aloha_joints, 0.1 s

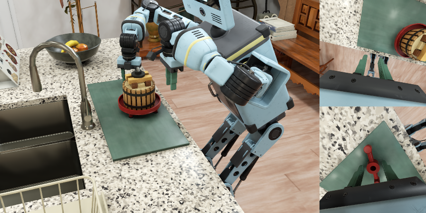R joints 145 50 -117 116 -78 78 -3, 459 -248 31, 1 -1 -100, -89 46 -1, 52. L joints 147 47 -84 111 -60 107 -108, 408 210 226, -1 -1 -100, 4 -100 1, 32. Torso joints 390. Base. Camera 801 1272 814, -27 -81 -52, -95 31 0
[2.569, 0.817, -1.471, 1.931, -1.048, 1.861, -1.891, 0.29, 2.529, 0.881, -2.045, 2.019, -1.359, 1.360, -0.046, 0.48, 0.390, 0.000, 0.000, 0.000]

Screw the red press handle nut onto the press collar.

[2.569, 0.817, -1.471, 1.931, -1.048, 1.861, -1.892, 0.29, 2.529, 0.881, -2.045, 2.019, -1.359, 1.360, -0.046, 0.19, 0.390, 0.000, 0.000, 0.000]
